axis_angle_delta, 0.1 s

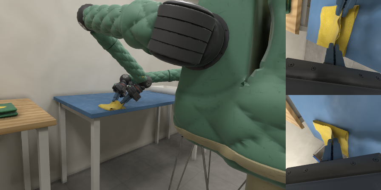R 767 -52 837, -30 68 -67, -1 -71 -71, 2. L 676 -52 836, 31 67 -67, -1 -71 -71, 2. Base. Camera -145 581 1040, 70 -70 -14, -70 -71 4

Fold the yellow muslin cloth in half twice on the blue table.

right position: 0.0 -0.1 -0.3; gripper: 0.3
left position: 0.0 -0.1 -0.1; rotation: 0.47 -0.88 -0.01 0.5; gripper: 0.0
base: 0.0 0.0 0.0
